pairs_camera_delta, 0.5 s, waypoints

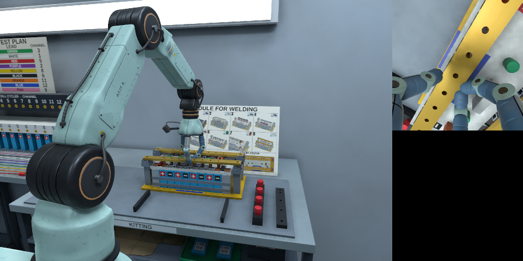R -18 103 1043, 1 99 15, 26 -14 96, 17, tips 0 -29 146, 6 8 143, -5 8 142. Base. Camera 526, -3 -96 -28

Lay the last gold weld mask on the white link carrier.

position x=+0 y=+9 z=+2 rotation rx=-0.1 ry=+0.0 rz=+0.0 grip=-15 thumb thumb_x=+0 thumb_y=+27 thumb_z=-13 index index_x=-19 index_y=-16 index_z=-17 middle middle_x=+19 middle_y=-18 middle_z=-17 | base forward=+0 left=+0 turn_left=+0.0
